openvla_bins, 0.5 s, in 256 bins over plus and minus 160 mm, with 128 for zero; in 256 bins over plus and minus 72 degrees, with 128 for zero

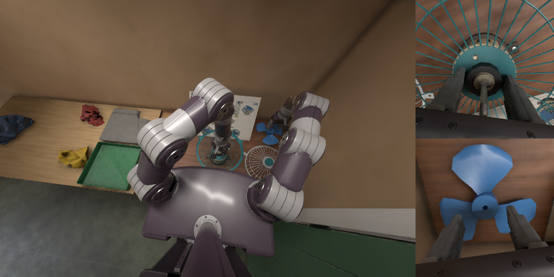R 440 -77 919, 0 45 89, -100 3 -1, 63. L 69 74 817, 0 45 89, -78 -55 28, 58. Base. Camera 870, 0 -45 -89

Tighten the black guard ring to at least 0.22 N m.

128 128 128 128 128 128 171 128 128 127 128 81 37 156 128 128 128
